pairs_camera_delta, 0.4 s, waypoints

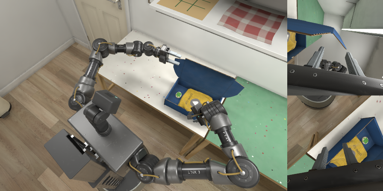R 292 127 954, -15 28 95, -48 -86 17, 40. L 216 -221 1003, 87 41 -26, -4 -48 -88, 58. Base. Camera 1060, -1 -51 -86

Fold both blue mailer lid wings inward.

R: position x=+5 y=+0 z=-1 rotation rx=+0.6 ry=+0.2 rz=-1.3 | L: position x=-3 y=-2 z=+1 rotation rx=-0.6 ry=-0.9 rz=+0.3 grip=-3 | base forward=+0 left=+0 turn_left=+0.0
